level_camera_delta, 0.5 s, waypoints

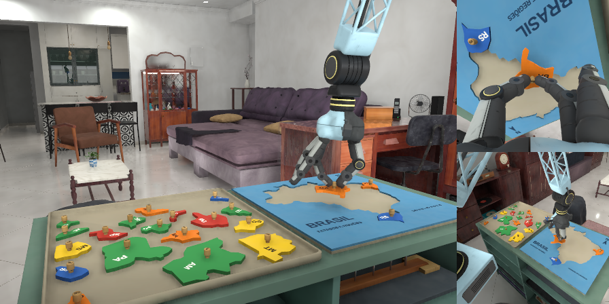R 270 243 889, -6 100 0, -98 -5 18, 6, tips 0 -16 175, 30 101 174, 0 13 177, -30 95 176. Base. Camera 326, 0 19 98, 100 1 0

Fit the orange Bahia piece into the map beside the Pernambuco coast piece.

R605505588501448500494t500510496i500506496m500484493r500500500 B500500500
